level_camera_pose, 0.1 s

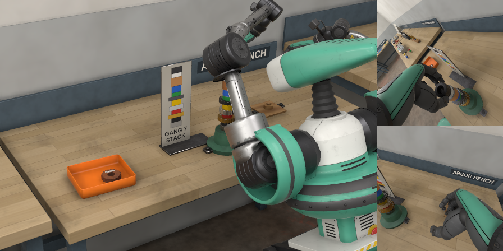R 344 735 1779, -42 87 -27, -55 0 84, 32, tips 15 14 124, 15 79 125, 7 43 74, -10 40 66, -22 39 60. L 141 678 1661, -1 100 1, 99 1 13, 31, tips 16 -23 124, 23 -69 125, 6 -69 125, -10 -40 64, -21 -39 57. Base. Camera 957, 1 47 88, 100 -2 0
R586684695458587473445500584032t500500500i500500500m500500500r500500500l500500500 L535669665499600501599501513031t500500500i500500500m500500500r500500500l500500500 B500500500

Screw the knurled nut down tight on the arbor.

Rm500501500r500501500 L535670665500600501597500474016t501481495i499511498m500511497r500500498l501500497
